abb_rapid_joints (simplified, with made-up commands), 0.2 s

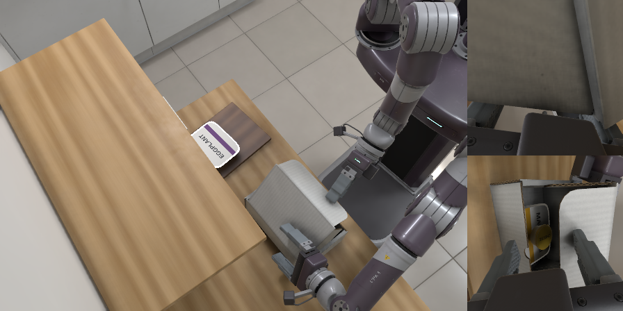R joints -45 30 36 115 38 -53 -90, 426 27 145, 78 10 -62, 61 9 79, 70. L joints 4 103 -2 17 -111 -87 -58, 605 22 105, -6 -94 -34, 50 27 -82, 88. Torso joints 780. Base. Camera 841 193 1194, -25 -36 -90, -75 66 -5
T_ROB_R: MoveAbsJ [-45.4,29.7,36.3,114.5,37.9,-52.5,-90.0], v10, fine, tool0;
T_ROB_R: g_MoveTo 69.7;
T_ROB_L: MoveAbsJ [4.3,103.3,-1.7,16.5,-111.5,-87.2,-57.9], v10, fine, tool0;
T_ROB_L: g_MoveTo 88.2;
Set_torso [780.0];
Set_base [0.0,0.0,0.0];

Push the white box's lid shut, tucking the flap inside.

T_ROB_R: MoveAbsJ [-45.3,29.8,36.3,114.4,37.8,-52.3,-90.0], v10, fine, tool0;
T_ROB_R: g_MoveTo 69.6;
T_ROB_L: MoveAbsJ [4.2,104.0,-2.3,16.5,-111.2,-87.0,-57.9], v20, fine, tool0;
